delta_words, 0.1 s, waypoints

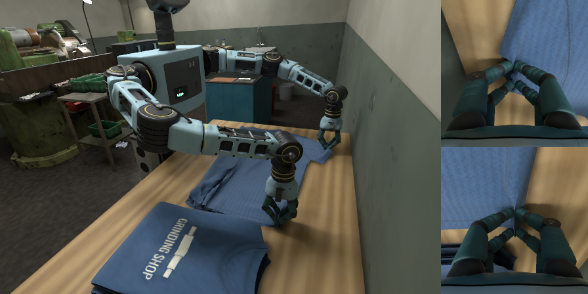R 139 502 501, 0 100 0, 92 0 -40, 0, tips 18 -8 131, 19 8 131, -19 8 129, -19 -8 129. L 435 503 900, 0 100 0, -92 0 39, 0, tips 19 6 131, 19 -10 131, -19 -7 132, -19 8 131. Base. Camera 536, -3 47 88, 100 6 0

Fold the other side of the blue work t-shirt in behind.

R right 21 up 2 away 1 cw 1t500522487i500468479m500473483r500527483 L right 7 up 1 away 8 tipaway 0 open 1t500476486i500533479m500532478r500468478 B500500500
